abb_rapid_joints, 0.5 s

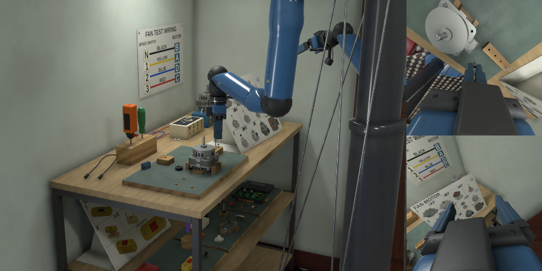R joints -1 -14 144 -1 -65 1, 495 -214 403, 91 0 -42, -1 -100 0, 94. L joints 5 -2 105 0 -103 62, 420 247 129, 0 0 -100, 92 -38 0, 8. Torso joints 817. Base. Camera -1265 1230 713, 84 -46 -29, -48 -88 0
T_ROB_R: MoveAbsJ [-0.6,-14.3,144.5,-0.8,-64.9,0.8], vmax, fine, tool0;
T_ROB_R: g_MoveTo 94.0;
T_ROB_L: MoveAbsJ [5.4,-2.2,105.1,0.2,-102.8,62.1], vmax, fine, tool0;
T_ROB_L: g_MoveTo 7.9;
Set_torso [817.0];
Set_base [0.0,0.0,0.0];

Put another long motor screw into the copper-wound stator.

T_ROB_R: MoveAbsJ [-0.6,-14.2,144.4,-0.8,-64.9,0.8], vmax, fine, tool0;
T_ROB_L: MoveAbsJ [10.3,-7.9,110.9,0.1,-103.1,70.3], vmax, fine, tool0;
T_ROB_L: g_MoveTo 0.0;
Set_base [0.0,0.1,0.0];
